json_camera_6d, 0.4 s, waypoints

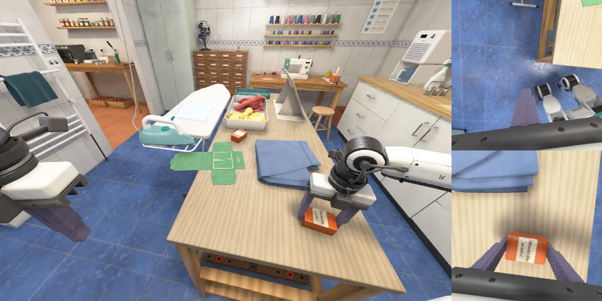R 287 214 469, 0 80 61, 94 21 -28, 88. L -287 162 295, 0 80 60, 100 -3 4, 0. Base. Camera 1314, 0 -80 -61
{"right": {"position": [0.287, 0.214, 0.469], "rotation": [0.344, -0.570, 0.746, 0.939, 0.206, -0.275], "gripper": 0.088}, "left": {"position": [-0.287, 0.162, 0.295], "rotation": [-0.053, -0.604, 0.795, 0.999, -0.029, 0.044], "gripper": 0.000}, "base": [0.000, 0.000, 0.000]}

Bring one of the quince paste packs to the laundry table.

{"right": {"position": [0.286, 0.214, 0.469], "rotation": [0.343, -0.569, 0.747, 0.939, 0.205, -0.275], "gripper": 0.124}, "left": {"position": [-0.287, 0.162, 0.295], "rotation": [-0.053, -0.604, 0.795, 0.999, -0.030, 0.044], "gripper": 0.000}, "base": [0.000, 0.000, 0.000]}
